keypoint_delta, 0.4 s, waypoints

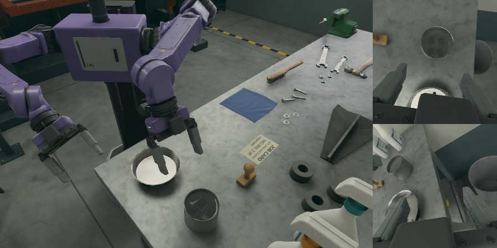R -270 478 381, 64 58 -51, -76 34 -56, 94. L -17 454 378, 28 88 -38, -80 0 -59, 94. Camera 618, -1 67 74, 100 1 0

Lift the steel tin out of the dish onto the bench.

done
